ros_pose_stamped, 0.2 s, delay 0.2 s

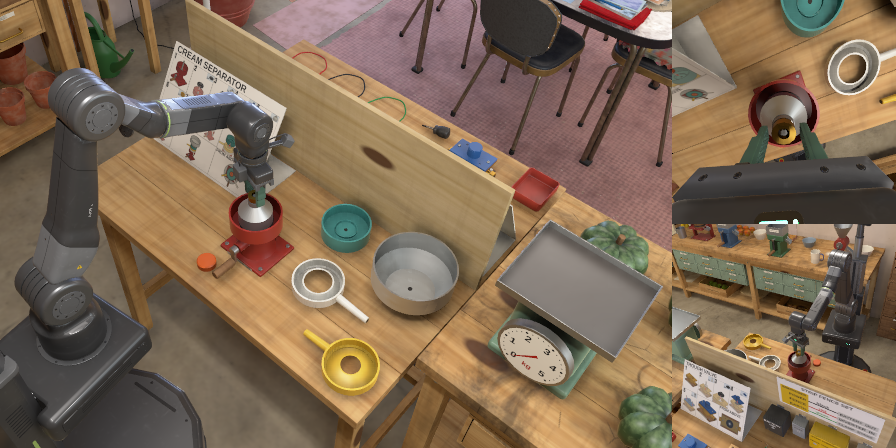R 526 -167 210, 0 0 -100, -41 -91 0, 44. Base. Camera -333 -876 1423, 56 31 -76, 55 -84 6
pose: {position: {x: 0.5255, y: -0.1668, z: 0.2101}, orientation: {x: -0.978, y: 0.208, z: -0.002, w: 0.000}}
gripper: {position: 0.0440}
base: {forward: 0.0000, left: 0.0000, turn_left: 0.000}

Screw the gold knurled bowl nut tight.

pose: {position: {x: 0.5255, y: -0.1669, z: 0.2102}, orientation: {x: -0.978, y: 0.209, z: -0.002, w: 0.000}}
gripper: {position: 0.0230}
